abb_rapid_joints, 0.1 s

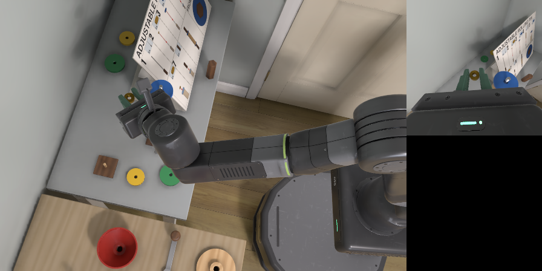R joints -2 44 73 -65 46 -86, 762 -149 332, 51 -63 -58, -78 -63 0, 23. Torso joints 413. Camera 634 228 1132, -5 -35 -94, -99 -7 8
MoveAbsJ [-1.9,43.8,73.2,-65.2,45.6,-85.7], vmax, fine, tool0;
g_MoveTo 22.6;
Set_torso [412.9];

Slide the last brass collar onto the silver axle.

MoveAbsJ [0.3,37.4,79.2,-65.2,41.4,-89.0], vmax, fine, tool0;
g_MoveTo 0.2;
